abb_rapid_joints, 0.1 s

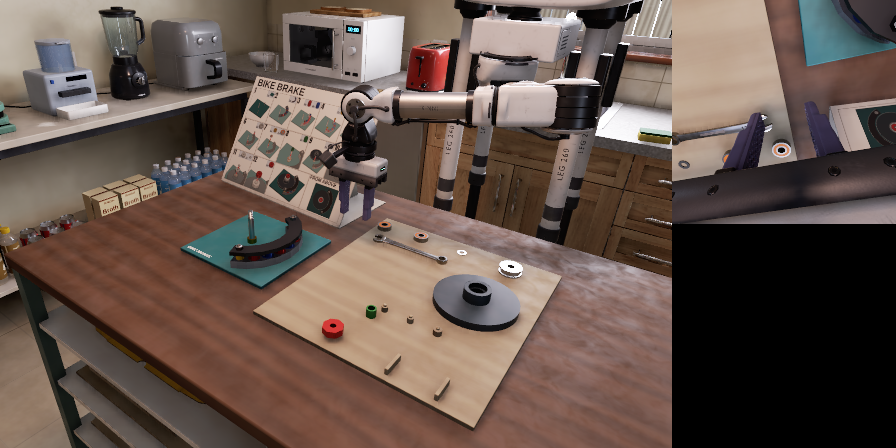R joints -41 102 91 117 80 84 103, 655 -137 82, 1 0 -100, 3 -100 0, 44. Torso joints 661. Base. Camera 1441 361 536, -73 -51 -46, -58 81 2
MoveAbsJ [-40.7,101.9,90.6,116.7,80.0,83.9,102.9], vmax, fine, tool0;
g_MoveTo 44.4;
Set_torso [661.1];
Set_base [0.0,0.0,0.0];

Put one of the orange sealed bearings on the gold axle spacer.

MoveAbsJ [-50.4,101.3,91.0,126.8,81.5,82.4,102.6], vmax, fine, tool0;
